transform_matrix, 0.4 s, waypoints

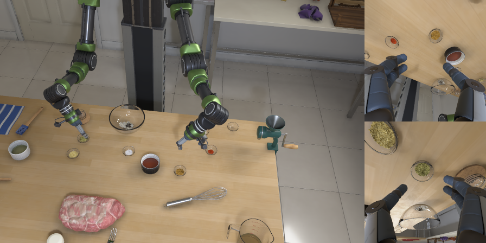R 621 -148 75, -19 19 -96, -74 -68 1, 73, tips 0 -46 145, 12 44 146, -12 45 147. L 711 387 201, -21 -14 -97, 57 -82 -1, 73, tips 0 46 145, 12 -44 147, -12 -45 147. Base. Camera 1695 443 1412, -67 -7 -74, -15 99 5
right matrix: 0.650 -0.737 -0.186 0.621 -0.711 -0.676 0.192 -0.148 -0.267 0.008 -0.964 0.075; gripper: 0.073; thumb: 0.000 -0.046 0.145; index: 0.012 0.044 0.146; middle: -0.012 0.045 0.147
left matrix: 0.794 0.569 -0.214 0.711 0.552 -0.823 -0.138 0.387 -0.254 -0.008 -0.967 0.201; gripper: 0.073; thumb: 0.000 0.046 0.145; index: 0.012 -0.044 0.147; middle: -0.012 -0.045 0.147
base: 0.000 0.000 0.000

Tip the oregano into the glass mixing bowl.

right matrix: 0.653 -0.736 -0.178 0.627 -0.711 -0.677 0.193 -0.145 -0.262 0.001 -0.965 0.072; gripper: 0.074
left matrix: 0.794 0.569 -0.214 0.711 0.551 -0.823 -0.139 0.387 -0.255 -0.008 -0.967 0.202; gripper: 0.074; thumb: 0.000 0.047 0.145; index: 0.012 -0.045 0.147
